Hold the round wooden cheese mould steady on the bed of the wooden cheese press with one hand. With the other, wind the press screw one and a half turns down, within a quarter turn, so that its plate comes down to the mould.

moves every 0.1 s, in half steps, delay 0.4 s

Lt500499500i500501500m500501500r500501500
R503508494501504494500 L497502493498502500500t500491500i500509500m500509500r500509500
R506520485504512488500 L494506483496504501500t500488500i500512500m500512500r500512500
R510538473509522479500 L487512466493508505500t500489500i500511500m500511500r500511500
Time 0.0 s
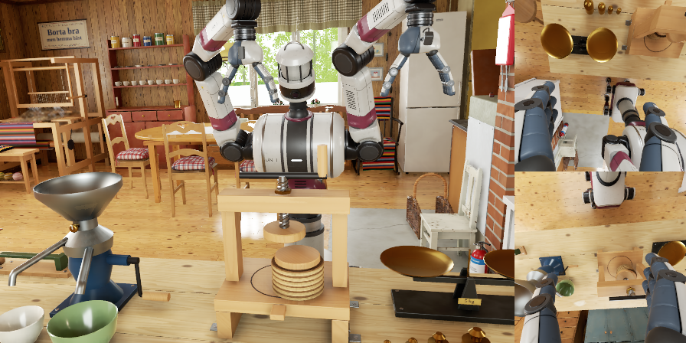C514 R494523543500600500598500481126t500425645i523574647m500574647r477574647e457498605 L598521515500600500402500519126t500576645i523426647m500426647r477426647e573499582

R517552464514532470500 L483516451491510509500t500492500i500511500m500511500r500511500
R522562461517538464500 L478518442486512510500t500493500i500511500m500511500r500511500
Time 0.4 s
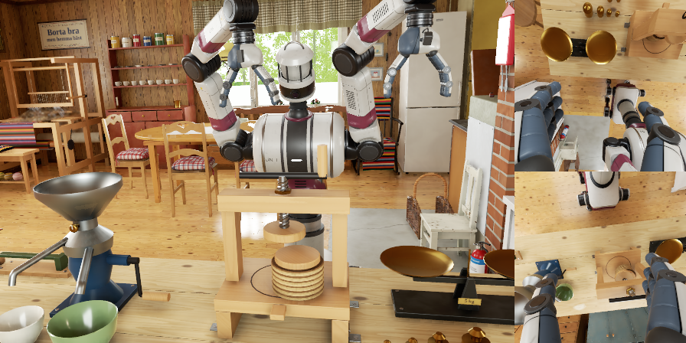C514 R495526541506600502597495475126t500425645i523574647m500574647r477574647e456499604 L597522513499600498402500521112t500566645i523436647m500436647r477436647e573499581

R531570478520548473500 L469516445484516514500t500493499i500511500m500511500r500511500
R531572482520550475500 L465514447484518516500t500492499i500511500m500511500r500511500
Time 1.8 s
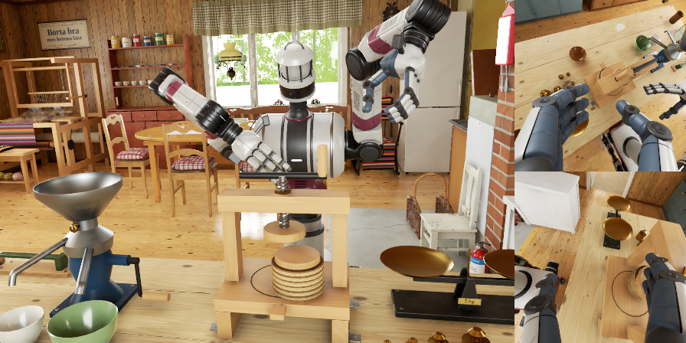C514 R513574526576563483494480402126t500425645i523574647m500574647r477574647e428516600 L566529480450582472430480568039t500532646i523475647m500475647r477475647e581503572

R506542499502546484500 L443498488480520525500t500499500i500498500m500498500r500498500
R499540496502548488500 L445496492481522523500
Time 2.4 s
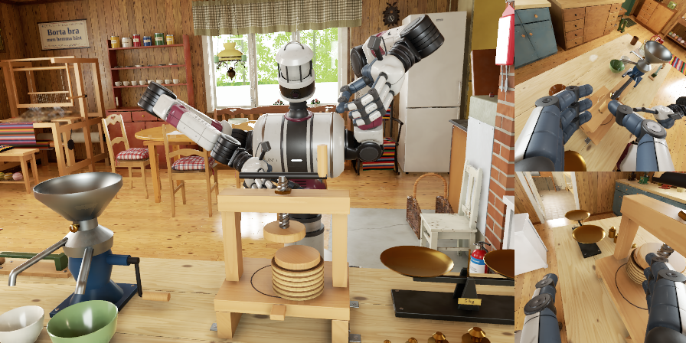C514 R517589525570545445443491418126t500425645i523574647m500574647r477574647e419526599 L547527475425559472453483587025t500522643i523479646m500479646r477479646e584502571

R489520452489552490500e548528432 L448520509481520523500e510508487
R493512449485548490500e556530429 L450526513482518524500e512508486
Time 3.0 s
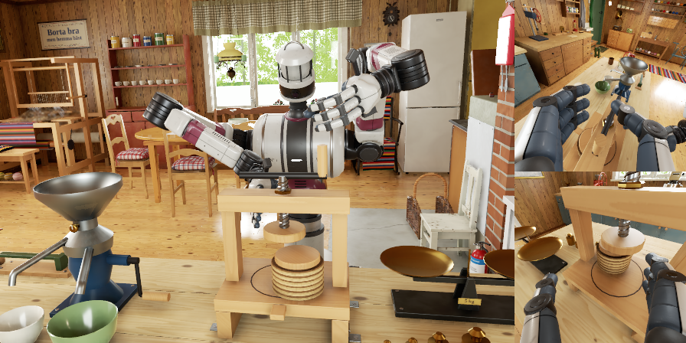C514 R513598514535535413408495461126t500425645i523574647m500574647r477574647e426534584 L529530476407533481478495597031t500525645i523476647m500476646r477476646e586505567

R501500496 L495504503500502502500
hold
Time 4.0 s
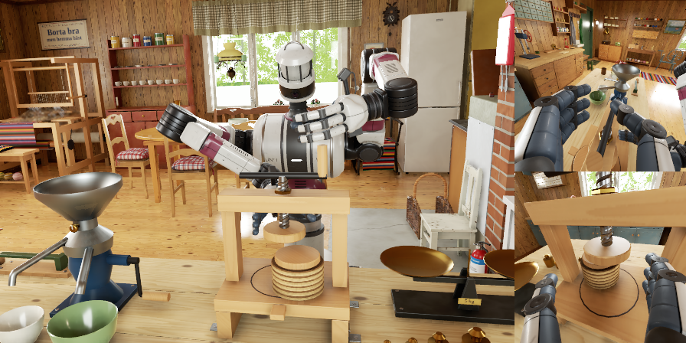C514 R514600505516522404401500484126t500425645i523574647m500574647r477574647e438542571 L523537479403521486486500599027t500523645i523479647m500478646r477478646e588507564

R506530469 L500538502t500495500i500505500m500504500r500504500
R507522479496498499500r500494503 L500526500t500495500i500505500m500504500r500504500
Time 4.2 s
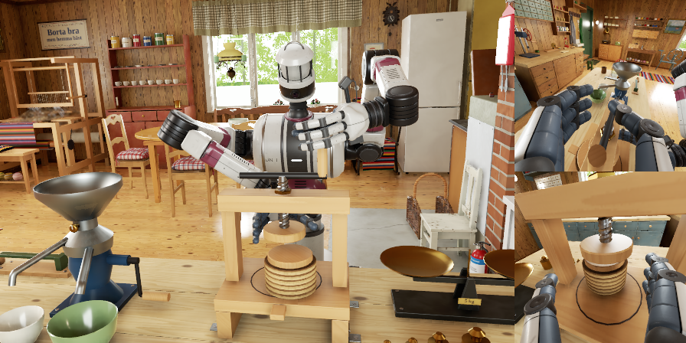C514 R514604500516518403401500484126t500425645i523574647m500574647r477574647e439547568 L523541478403521486486500599022t500520645i523481647m500480646r477480646e588508563

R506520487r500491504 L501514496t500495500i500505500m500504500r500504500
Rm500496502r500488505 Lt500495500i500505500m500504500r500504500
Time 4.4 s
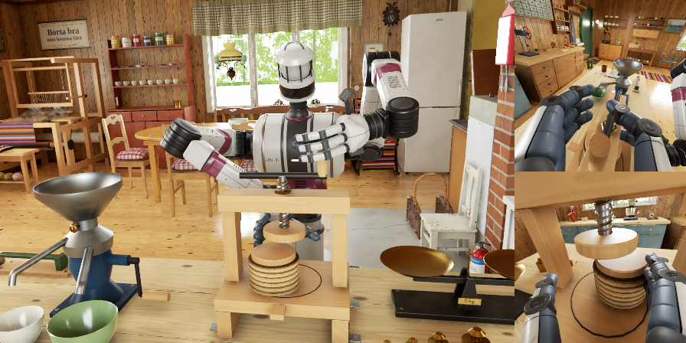C514 R514609495516513402401500484126t500425645i523574647m500574647r477577645e441553565 L523548478403521486486500599017t500518645i523484647m500483646r477483646e589509561

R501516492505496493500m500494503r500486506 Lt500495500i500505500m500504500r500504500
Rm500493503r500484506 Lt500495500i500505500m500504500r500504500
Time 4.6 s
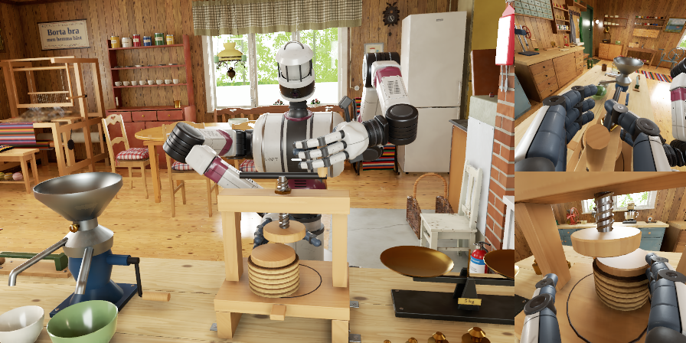C514 R515610493515510402401498485126t500425645i523574647m500577645r477582643e443557563 L523551479403521486486500599012t500515645i523487647m500485646r477485646e589510560

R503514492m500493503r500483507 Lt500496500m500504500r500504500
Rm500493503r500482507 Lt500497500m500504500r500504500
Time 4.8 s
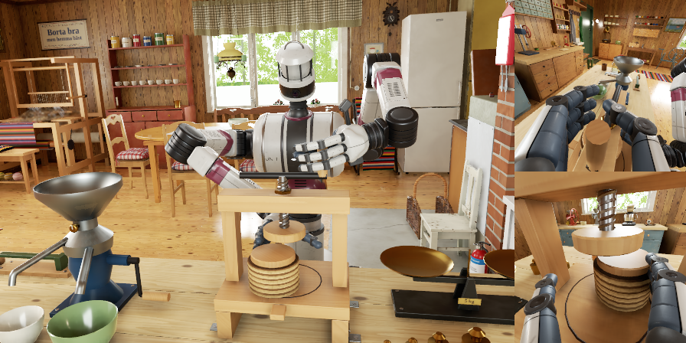C514 R515611493514509401401496486126t500424645i523574647m500578645r477583643e445557563 L523552479403521486486500599007t500512645i523490647m500487646r477487646e589511560

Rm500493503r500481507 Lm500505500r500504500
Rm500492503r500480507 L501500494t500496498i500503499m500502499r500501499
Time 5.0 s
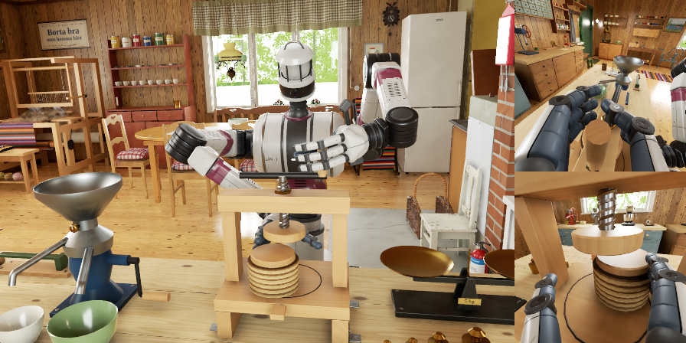C514 R515611493513509401401495486126t500424645i523574647m500578645r477582643e445557562 L523552479403521486486500599002t500509645i523493647m500490646r477490646e589511559

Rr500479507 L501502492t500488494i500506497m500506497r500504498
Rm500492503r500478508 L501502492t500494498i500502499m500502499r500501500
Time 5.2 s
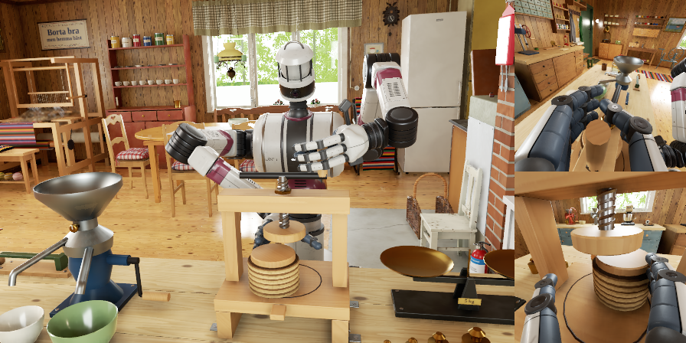C514 R514611493513509401401495487126t500424645i523574647m500577646r477581643e445557562 L523552479403521486486500599000t500507645i523495647m500491647r477492646e589511559

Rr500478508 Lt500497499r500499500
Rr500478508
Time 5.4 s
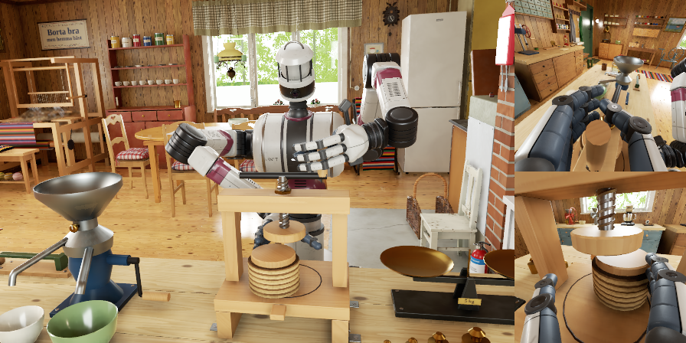C514 R514611493513509401401495487126t500424645i523574647m500576646r477580644e445557562 L523552479403521486486500599000t500507645i523496647m500492647r477494646e589511559

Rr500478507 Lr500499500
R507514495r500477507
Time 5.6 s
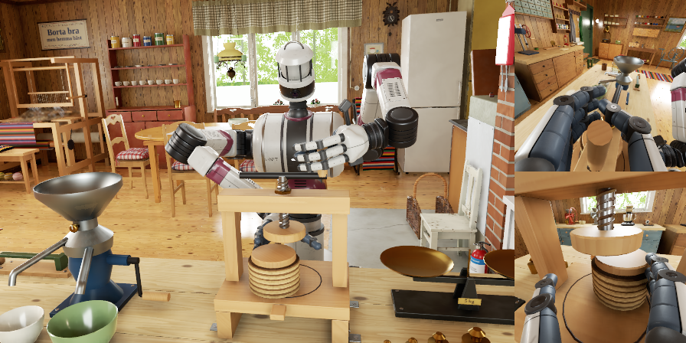C514 R514611492513509401401495487126t500424645i523574647m500575646r477579644e445557562 L523552478403521486486500599000t500505644i523499645m500491647r477495645e589511559

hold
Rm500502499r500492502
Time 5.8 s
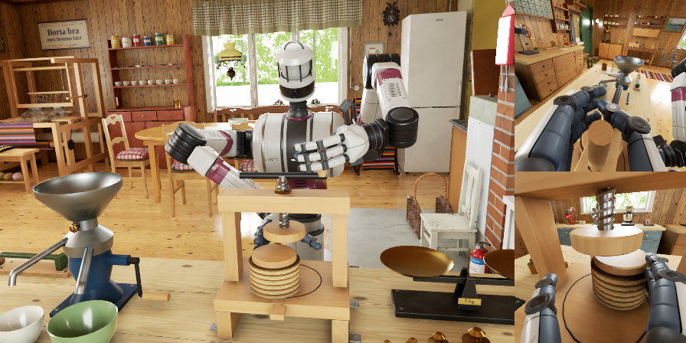C514 R514611492513509401401495486126t500424645i523574647m500573647r477577646e445557562 L523552478403521486486500599000t500505645i523499645m500491647r477495645e589511559

Rm500505498r500497500 L500498502
Rr500502499
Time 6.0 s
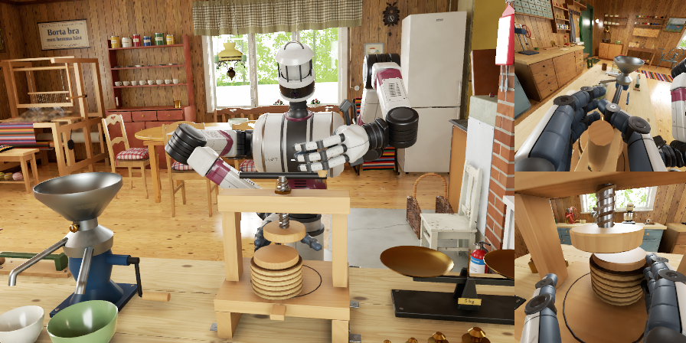C514 R515613492514510402401496486126t500424645i523574647m500571648r477567650e445558562 L523552478403521486486500599000t500505645i523499645m500491647r477494645e589511559

R496502497500500498500r500506498
R488504498500504500500r500508498 Lt500498499m500503499
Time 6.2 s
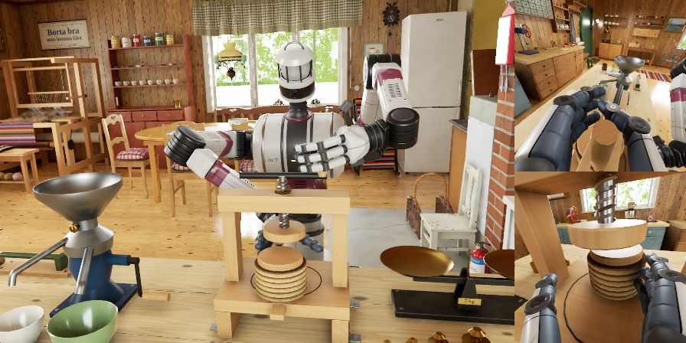C514 R515613492515510402401499485126t500424645i523574647m500569649r477560651e445559562 L523552478403521486486500599000t500505645i523498645m500491647r477494646e589511559

R482508495498508500500r500511497
R481514489498512500500r500510497
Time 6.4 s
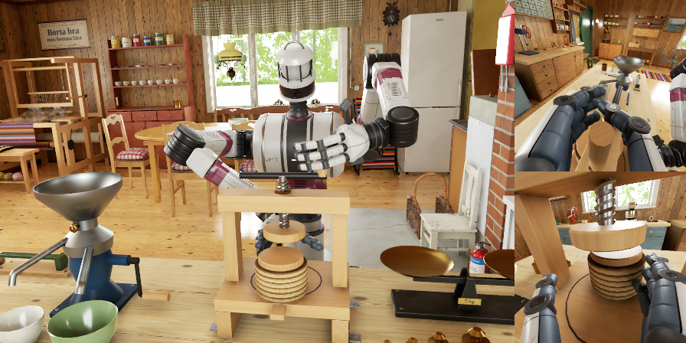C514 R515613492516510402401499484126t500424645i523574647m500572647r477559651e444558563 L523552478403521486486500599000t500505645i523498645m500491647r477494646e589511559

R484518488500514500500
R490514488500512500500
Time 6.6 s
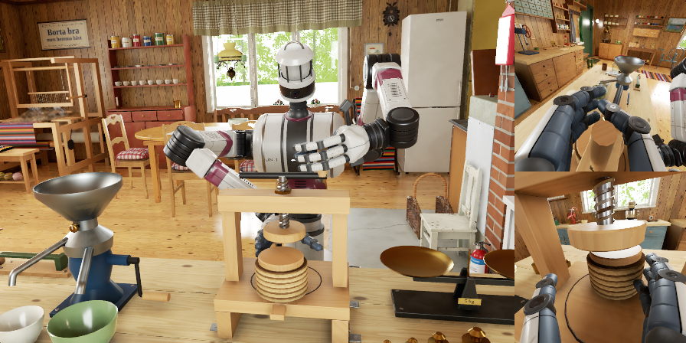C514 R515613492515510402401500485126t500424645i523574647m500573647r477562650e444559563 L523552478403521486486500599000t500505645i523498645m500491647r477494646e589511559

R495508491500508500500r500502499 Lm500504499
hold
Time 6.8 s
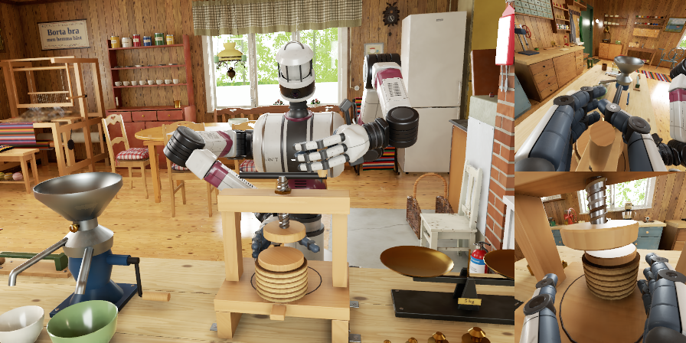C514 R512614491512509401401500488126t500425645i523574647m500573647r477569649e444559563 L523552478403521486486500599000t500505645i523498645m500491647r477494646e589511559

hold
R500502500
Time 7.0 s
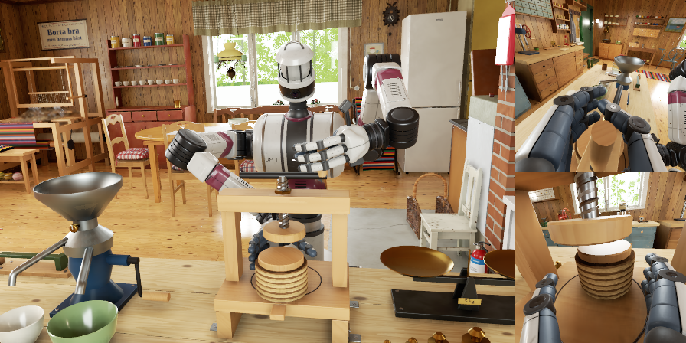C514 R511615489507510401400500493126t500424645i523574647m500573647r477573647e445561562 L523552478403521486486500599000t500505645i523498645m500491647r477494646e589511559

hold
Lm500503499
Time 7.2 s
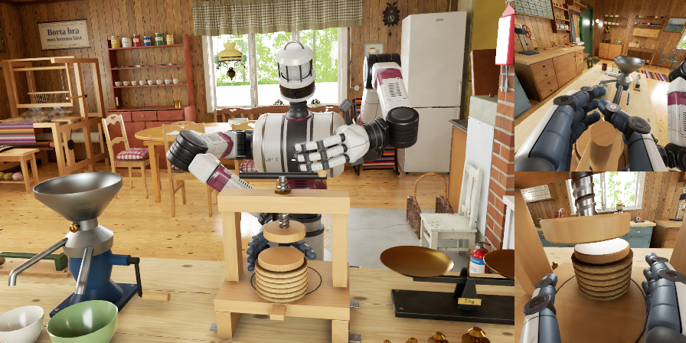C514 R510616489505509401400500495126t500424645i523574647m500573647r477574647e446562561 L523552478403521486486500599000t500505645i523498645m500491647r477494646e589511559

hold
R503504494500502500500
R506506487500504500500
R503508478498506500500
R500510472498508500500
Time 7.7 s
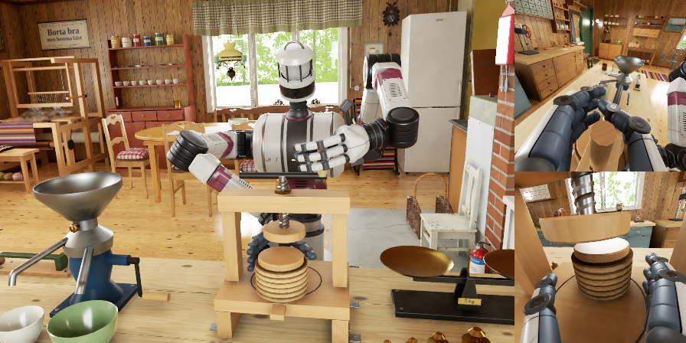C514 R510616489504509401400500496126t500424645i523574647m500573647r477574647e446562561 L523552478403521486486500599000t500505645i523498645m500491647r477494646e589511559

R496510469500506500500
R494508471t500503500i500498500m500498500r500497500
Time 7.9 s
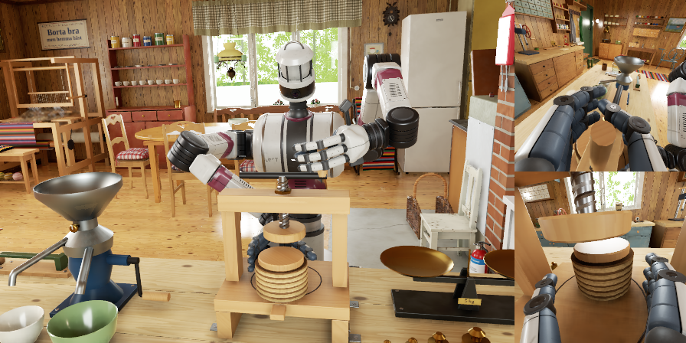C514 R511617488503509400400500496126t500424645i523574647m500573647r477574647e447563561 L523552478403521486486500599000t500505645i523498645m500491647r477494646e589511559

R495506477t500511500i500489500m500489500r500489500
R498504486t500512500i500488500m500489500r500488500
